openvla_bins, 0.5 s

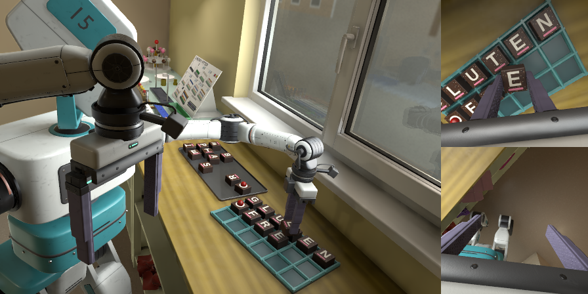R -154 127 538, -10 90 42, -49 32 -81, 128. L 216 238 1061, -11 90 42, 15 43 -89, 45. Base. Camera 726, 10 -90 -42

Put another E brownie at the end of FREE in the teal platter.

128 128 128 128 128 128 255 133 150 105 136 62 98 89 128 128 128
